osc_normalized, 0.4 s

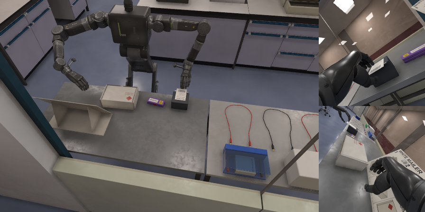R 473 -250 142, 11 30 -95, 35 88 32, 50, tips 15 14 124, 21 79 125, 4 80 125, -12 80 121, -27 82 109. L 312 447 85, 74 -2 -67, -67 1 -74, 40, tips 15 -20 125, 21 -74 125, 4 -75 125, -12 -75 122, -28 -77 109. Base. Camera 1490 495 1236, -64 -12 -76, -17 99 -2

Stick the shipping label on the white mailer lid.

[0.004, -0.005, -0.004, -0.004, -0.002, 0.008, -0.05, 0.000, 0.000, 0.000, 0.000, 0.000, 0.000, 0.000, 0.000, 0.000, 0.000, 0.000, 0.000, 0.000, 0.000, 0.000, 0.006, 0.000, -0.008, 0.000, 0.000, 0.000, 0.17, 0.000, 0.000, 0.000, 0.000, 0.000, 0.000, 0.000, 0.000, 0.000, 0.000, 0.000, 0.000, 0.000, 0.000, 0.000, 0.000, 0.000, 0.000]
